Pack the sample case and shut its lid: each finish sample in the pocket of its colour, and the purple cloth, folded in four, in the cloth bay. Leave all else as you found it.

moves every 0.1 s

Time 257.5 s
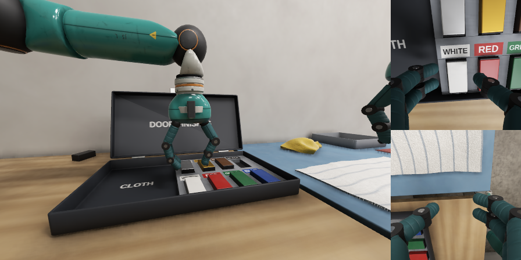C508 R586515298499600500522500402046t500468646i512531647m488531647e633464240 L495532321502600505600498510046t500532645i512469646m488469646e420468306

L436499496502504500500
L435501497501504501500
L435500497501505501500
L436500496502505500500
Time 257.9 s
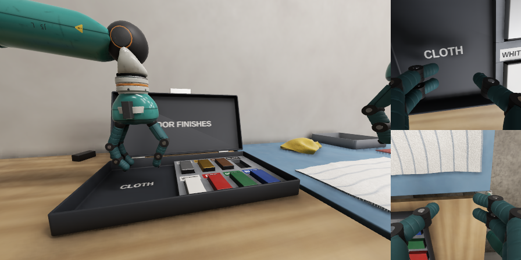C508 R586515298499600500522500402046t500468646i512531647m488531647e633463240 L467532319502600508600498503046t500532645i512469646m488469646e395466293

L435500496502505500500
L436500497502504500500e458487452
L436500501502504501500e465485451
L437501507502505501500
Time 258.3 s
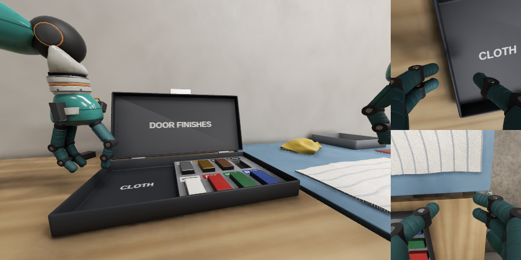C508 R586515298500600500522500402046t500468646i512531647m488531647e633463240 L440532318503599511600497496046t500532645i512469646m488469646e376461272

L441502516502505500500t500504500i500496500m500496500
L449500526502505500500
L457502534502505501500t500503500
L465502540502504501500
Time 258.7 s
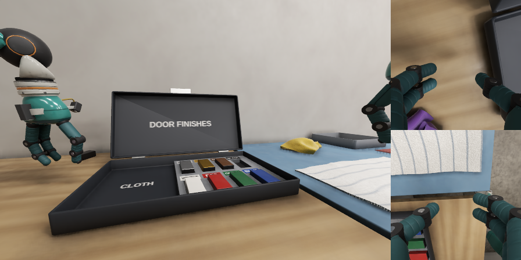C508 R586515298500600500522500402046t500468646i512531647m488531647e633463240 L417532329504599514599498488053t500536645i512466646m488466646e371459262

L470502544502504501500
L472502547502504501500
L473502547503504501500
L473502547503504501500e514509525
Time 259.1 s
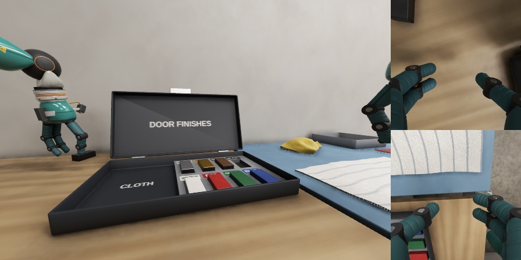C508 R586515298500600500522500402046t500468646i512531647m488531647e633463240 L405533348505599516598498483053t500536645i512465646m488465646e374463271

L473502547503504501500
L474501548503503501500
L475502545502503501500
L478501539502503501500
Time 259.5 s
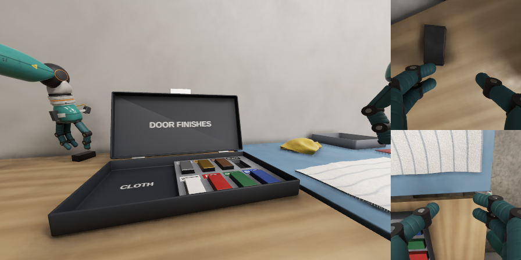C508 R586515298500600500522500402046t500468646i512531647m488531647e633463240 L393535368505598518597499477053t500536645i512465646m488465646e383469283

L481501535502503501500
L488501524
L496501510501501501500
hold
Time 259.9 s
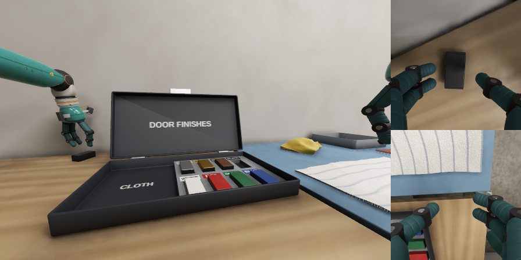C508 R586515298500600500522500402046t500468646i512531647m488531647e633463240 L388535378506598520597499474053t500536645i512465646m488465646e393474292

L500499500
L500500500t500498500i500501500m500501500
L500509500t500496500i500502500m500502500
L501522499t500499500i500501500m500501500
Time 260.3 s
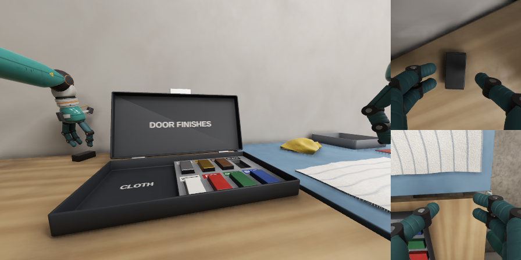C508 R586515298500600500522500402046t500468646i512531647m488531647e633463240 L388536378505598520597500474051t500534645i512466646m488466646e392474292

L501527499t500492500i500508500m500508500
L500523500t500495500i500511500m500511500
L500514500t500495500i500505500m500506500
L500505500t500495500i500505500m500504500
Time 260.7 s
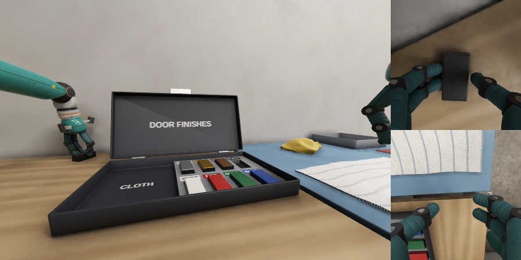C508 R586515298500600500522500402046t500468646i512531647m488531647e633463240 L388546378505598520597500474037t500529645i512474646m488474646e393479292

Lt500493498i500504499m500504499
Lt500499500i500501500m500500501
Lt500496499i500503499m500502499
Lt500490497i500508498m500508498
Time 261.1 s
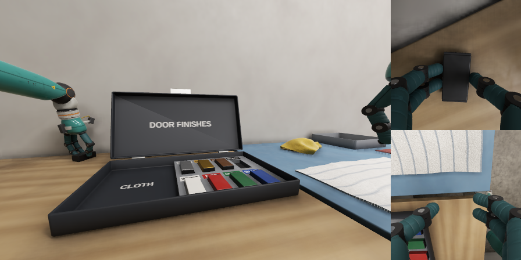C508 R586515298500600500522500402046t500468646i512531647m488531647e633463240 L388546378505598520597500474034t500526645i512475646m488475647e393479292

L501484499500499500500t500483494i500513496m500513496
L503463496500497500500
L508460486500496500500m500512497
L515475473500496500500t500485496i500512497
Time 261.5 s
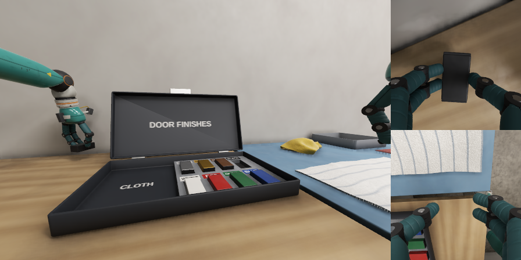C508 R586515298500600500522500402046t500468646i512531647m488531647e633463240 L390534375504598520598500478031t500524645i512476646m488476646e388472289

L519488465500496500500t500486496
L524494458499496499500m500511497
L529498451499496499500t500487496i500510497m500510497
L531500447499496499500t500488497m500509498
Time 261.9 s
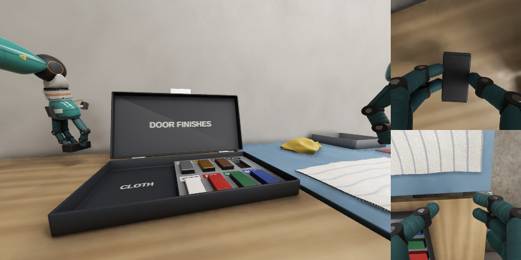C508 R586515298499600500522500402046t500468646i512531647m488531647e633463240 L400531357503598521599501484031t500524645i512476646m488476646e376465274

L532501445499496499500t500489497i500509498
L533501444499496499500m500508498
L535500445499496499500t500490497i500508498
L541500451499496499500m500507498
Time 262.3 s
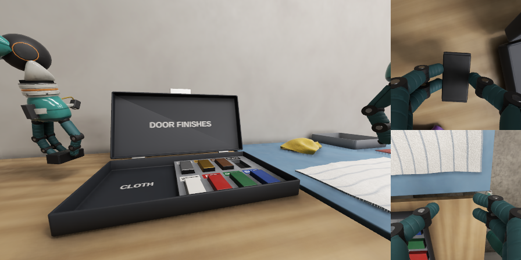C508 R586515298500600500522500402046t500468646i512531647m488531647e633463240 L414531333502598521599501490031t500524645i512476646m488476646e370459261

L548501460499495499500t500491497i500507498e502496502
L556501475499495500500e512501524
L562500492499495500500e522508543
L563500507499495500500
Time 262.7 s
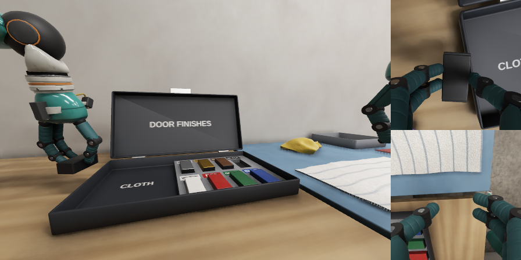C508 R586515298500600500522500402046t500468646i512531647m488531647e633463240 L436531322500598520600501497031t500524645i512476646m488476646e375460270

L563500515500495499500
L562500519500496499500
L562499519500496499500
L562500519500496500500e555507541
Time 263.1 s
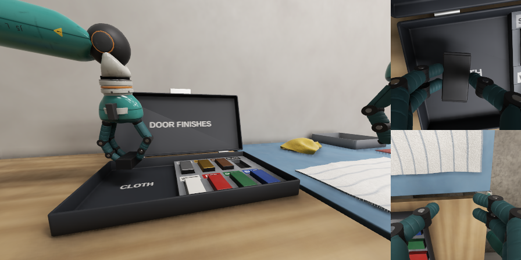C508 R586515298500600500522500402046t500468646i512531647m488531647e633463240 L463531329499598520600500504031t500524645i512476646m488476646e394466292

L562500519500496500500
L561500519501496500500
L561500519501496500500
L561500519501496500500
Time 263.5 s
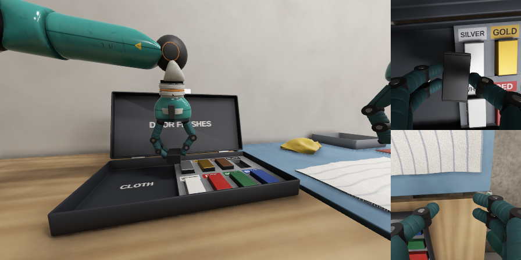C508 R586515298500600500522500402046t500468646i512531647m488531647e633463240 L490531338497598520599501510031t500524645i512476646m488476646e420469305

L561499519501496499500
L561499519501496499500
L561499519501496500500
L557500518501496500500
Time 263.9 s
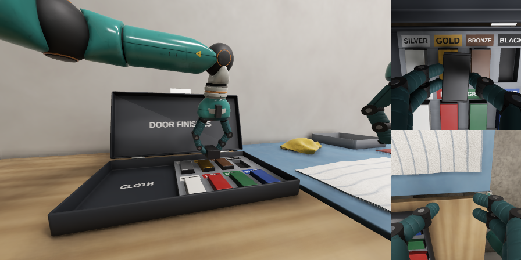C508 R586515298500600500522500402046t500468646i512531647m488531647e633463240 L516531346496598519599501517031t500524645i512476646m488476646e448471309

L552500517501497499500
L545504515501497499500
L535514510
L523519505502499500500
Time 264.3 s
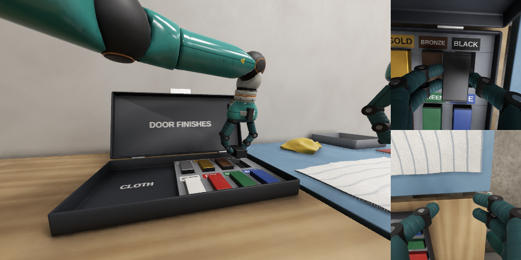C508 R586515298500600500522500402046t500468646i512531647m488531647e633463240 L536534351495598519598501521031t500524645i512476646m488476646e474474302

L510513503
L502504502
hold
hold
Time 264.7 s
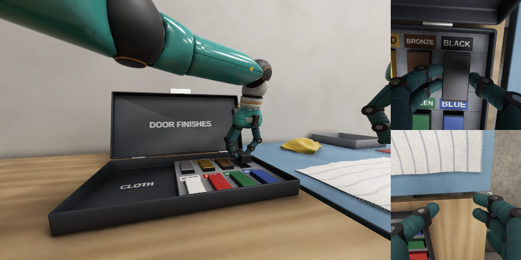C508 R586515298500600500522500402046t500468646i512531647m488531647e633463240 L539537352495598520598500522031t500524645i512476646m488476646e478476300

L500503500
L500506500500499500500
L500509500
L500509500
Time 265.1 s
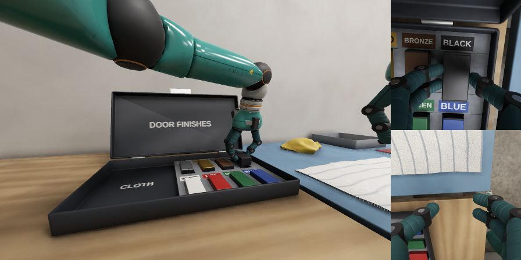C508 R586515298500600500522500402046t500468646i512531647m488531647e633463240 L539540352495598520597500522031t500524645i512476646m488476646e478477300

L500508499
L500507500t500493498i500506498m500506498
L500505500t500498500i500502500m500502500
L500503500t500501500i500499500m500499500
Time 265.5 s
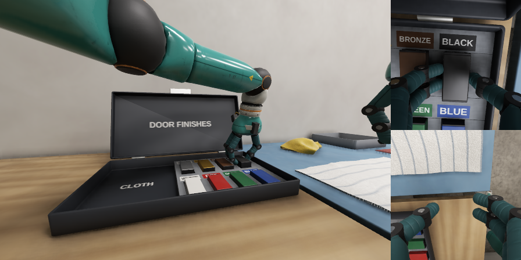C508 R586515298500600500522500402046t500468646i512531647m488531647e633463240 L539542352495598520597500522032t500525645i512476646m488476646e479479300

Lt500502500i500498500m500497500
R496500501500501500500t500504500i500496500m500496500 Lt500503500i500496500m500496501
R479502503500504500500t500505499i500497499m500497499 L500500500t500503500i500495500m500494501
R460503506500506500500t500515496i500489498m500489498 L499495499500499499500t500499500i500501500m500498501
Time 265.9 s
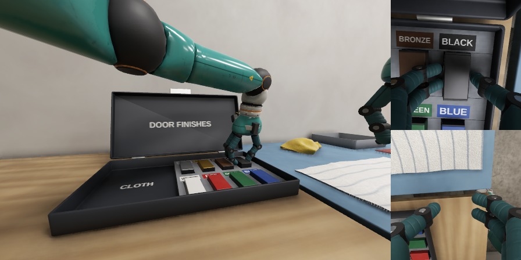C508 R583515299499600500519500402040t500471645i512529646m488529646e632464243 L538542352495598520597500522038t500529646i512472646m488474646e479479300

R450504508500508499500t500503500i500498500m500498500 L492480498499493498500i500502500
R449504508500508499500t500510498i500491499m500491499 L482467497498487497500
R448504508500508500500t500494502i500502501m500502501 L468472493497485496500m500501500
R450504507500508500500 L457485490497485496500
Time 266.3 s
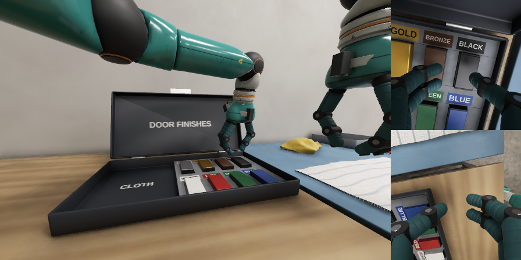C508 R561517302500600500508500400025t500480644i512522646m488522646e623469261 L531532350496598518593497537036t500527646i512474646m488473646e467473305

R449505508500509500500 L451493488497486497500
R449504508500509501500e465502535 L450495488497486497500
R450504507500508501500 L450496488497486497500
R450504507500508500500 L451496488497486498500e448494499
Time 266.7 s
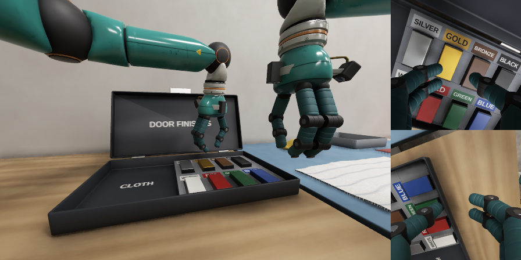C508 R539518305500600500495500400035t500473646i512525646m488525646e608470276 L510529345497599514583494556036t500527646i512474646m488474646e442471309

R450504508500508500500 L452495488497486498500
R450504508501508500500 L451495488497486498500
R449505507501508501500 L450497488496486498500
R450504507500508501500 L451495489497487498500
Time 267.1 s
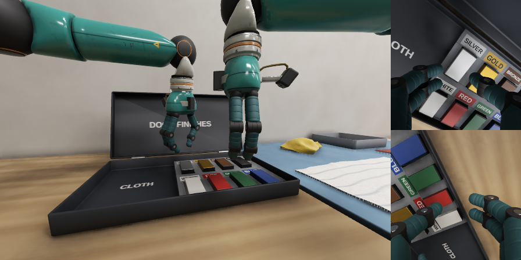C508 R517521308500600500483500401036t500473646i512526646m488525646e589471287 L489527340498599510569494572036t500527646i512474646m488474646e421469306

R450504507500508500500 L451495488497487499500
R453504507500508500500 L452495488497486499500
R471503504 L451495489497486499500
R490501501 L451495489497486499500
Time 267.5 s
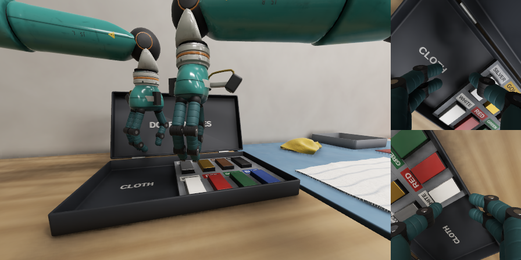C508 R499522310501600499473499404036t500473646i512526646m488525646e571472292 L468525335499600506553495585036t500527646i512474646m488474646e402467298

L451495488497486499500
L452495488497486499500
L451495488497486499500
L454495489497487499500
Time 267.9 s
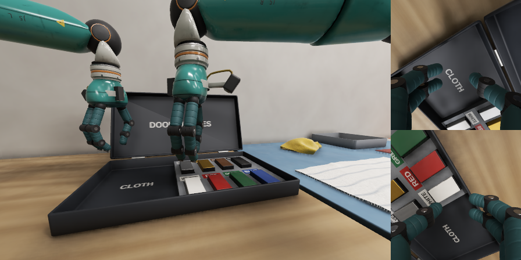C508 R499522310500600500473500404036t500473646i512526646m488525646e571472292 L447523329500600502534498594036t500527646i512474646m488474646e386464285

L472497493498492500500
hold
hold
L500500501
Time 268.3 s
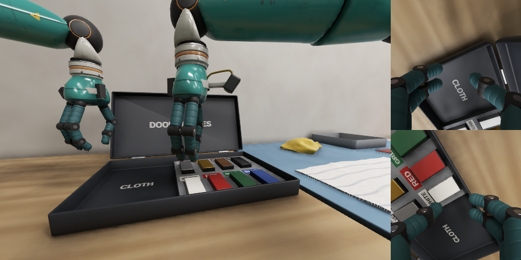C508 R499522310500600500473500404036t500473646i512526646m488525646e571472292 L439522327500600500527500596036t500527646i512474646m488474646e381463280

R500499500 L499499500
R500491500501501500500e500491498 L500492500e500498499
R500481500502501500500e499479493 L501481500501500500500e501495498
R500472500502500500500e497469489 L501472500502500500500e501491496
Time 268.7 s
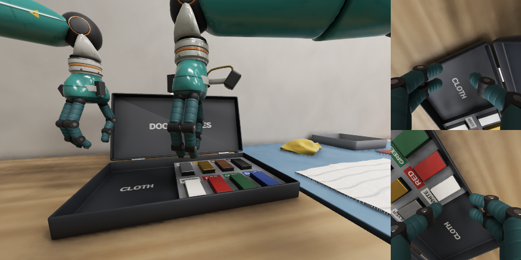C508 R499521310500600501472501404036t500473646i512526646m488525646e571470290 L439521327500600501527499596036t500527646i512474646m488474646e382465279

R500472500e496467487 L500471500e503490495
R500478499e496472486 L500478500e505492496
R500484500e495475484 L500484501e506492495
R500496500499500500500e495485486 L500497500498500500500e507498496
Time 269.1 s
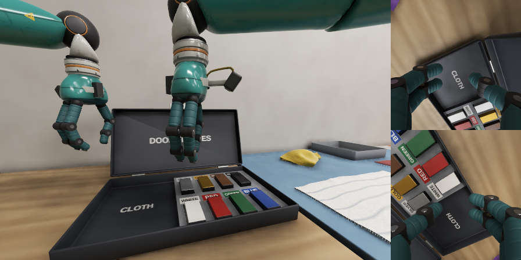C508 R499523309500600502473502404036t500473646i512526646m488525646e569470283 L439523326500600502527498596036t500527646i512474646m488474646e383474276

R500506500498500500500e497498494 L500507500e505506500
R501507501 L500508500498500500500
hold
hold
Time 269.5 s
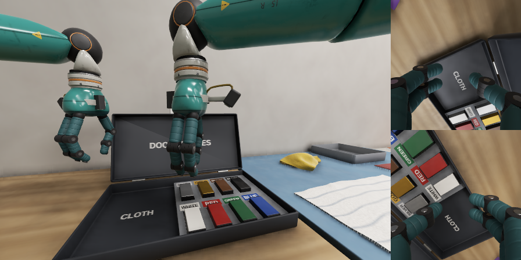C508 R499528309500600500473500404036t500473646i512526646m488525646e568473281 L439528326500600499527501596036t500527646i512474646m488474646e385478276

hold
B499501503
B498505513
B495512528
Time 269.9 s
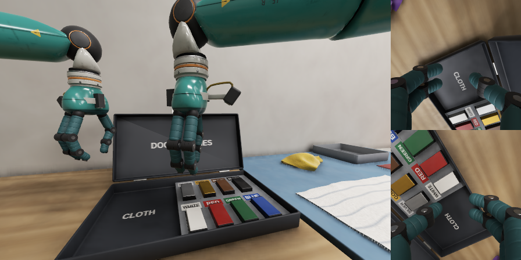C508 R499528309500600500473500404036t500473646i512526646m488525646e568472281 L439527326500600500527500596036t500527646i512474646m488474646e384478276

B492519543
B490524555
B488527565
B486529570
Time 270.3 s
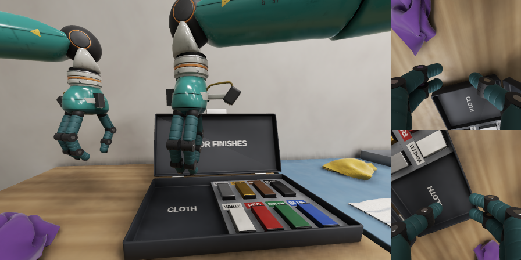C508 R499527309500600500473500404036t500473646i512526646m488525646e568472281 L439527326500600500527500596036t500527646i512474646m488474646e385478276

B485530572
B486530571
B487528566
B489524557
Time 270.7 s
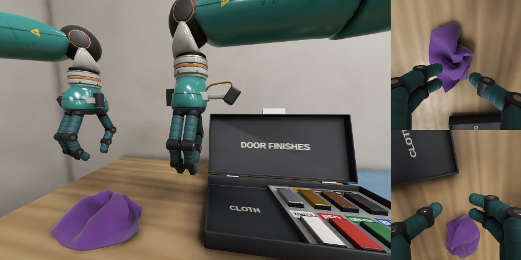C508 R499527309500600500473500404036t500473646i512526646m488525646e569472281 L439527326500600500527500596036t500527646i512474646m488474646e385478276

B492519545
B494513532
B497506516
hold
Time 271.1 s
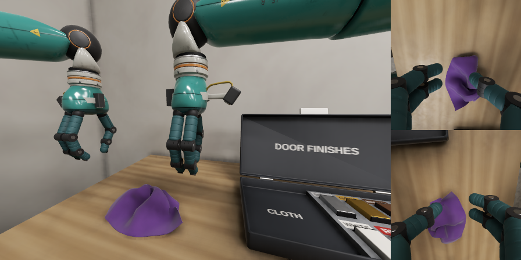C508 R499527309501600500473500404036t500473646i512526646m488525646e569472281 L439528326501600500527500596036t500527646i512474646m488474646e385478276

hold
hold
hold
hold
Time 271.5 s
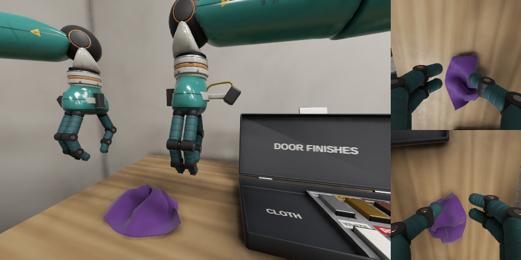C508 R499527309500600500473500404036t500473646i512526646m488525646e568472281 L439527326500600500527500596036t500527646i512474646m488474646e384478276

hold
hold
R493516504500492500500 L510517495500505500500
R485532508500484500500 L519533489500510500500
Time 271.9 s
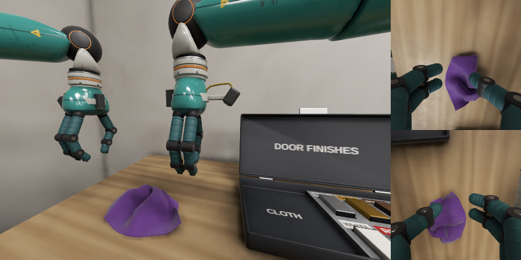C508 R498530310500600500477500403036t500473646i512526646m488525646e567474282 L441530325500600500529500596036t500527646i512474646m488474646e385479276

R482540510500481500500 L522542486500512500500
R483538511500481500500 L522539487500512500500
R483538510500481500500 L523539486500513500500
R484535509501483501500 L521536488500511500500
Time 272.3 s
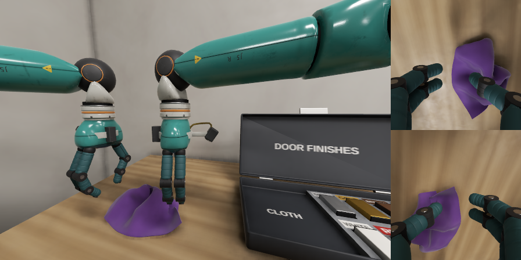C508 R490547314500600499505499400036t500473646i512526646m488525646e557483282 L450547319500600500546501589036t500527646i512474646m488474646e388488279

R490522506501489501500 L513523492501507500500
R496508502
hold
hold
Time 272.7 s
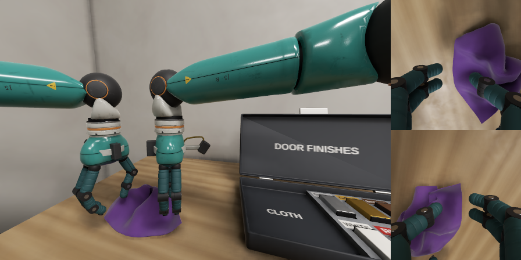C508 R487552315500600500515500401036t500473646i512526646m488525646e554486282 L454553317500600501552500585036t500527646i512474646m488474646e389492279

R503522500500501500500 L501522501499502500500
R505541500500502500500 L501541501500504500500
R504542500 L500542500
R501526501 L500526501
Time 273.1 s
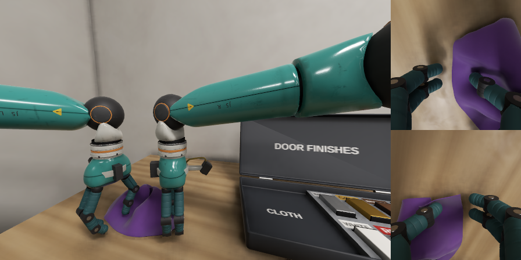C508 R489565315500600500513500401036t500473646i512526646m488525646e554493281 L454566317500600500555500584036t500527646i512474646m488474646e391498279

R500513500 L500514500500500500500
Lt500501500
R500506499 Li500500501
Rt500504500i500496500m500496500 Lt500496500i500504501m500503501
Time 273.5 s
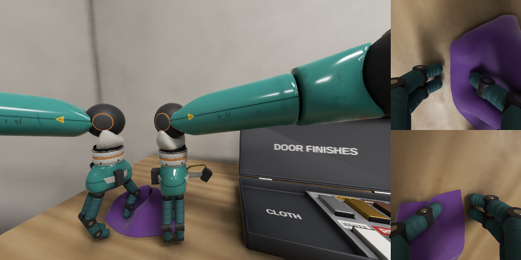C508 R489567316499600501513501401036t500473645i512525646m488525646e554495281 L454567318500600500555500584035t500527645i512474646m488474646e391499280

hold
Rt500501500m500496500
Rt500498500i500496500m500496500 Lt500496500i500504500m500504500
Ri500496500m500496500 Lt500496500i500505500
Rm500496501 Lt500496500
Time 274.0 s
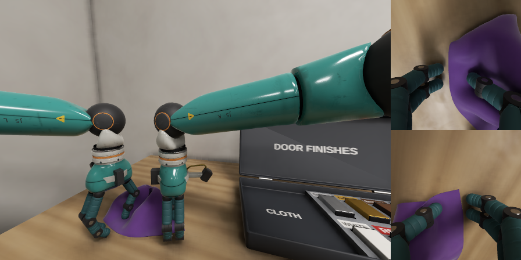C508 R489567316499600501513501401031t500472645i512521646m488521646e554495281 L454567318500600500555500584030t500523645i512476646m488475646e391499280

Rt500499501i500496501m500496501 Lt500496500
Rt500499501i500496500m500495500 Lt500496500
Rt500499501i500496500m500495500 Lt500496500m500504500
R500506502i500495500m500494500 Lt500499500i500500501m500499500
Ri500495500m500495500 Lt500490496i500509498m500508498
